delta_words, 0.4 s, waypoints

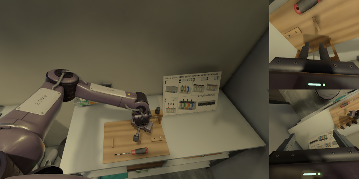R 389 212 181, 0 100 0, -96 0 28, 110. L 45 683 321, 8 98 19, -91 -1 41, 28. Base. Head 16 47. Camera 810, 0 73 68, 100 0 0

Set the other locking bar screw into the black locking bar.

R near 1 L right 119 down 54 near 24 ccw 1 B500500500
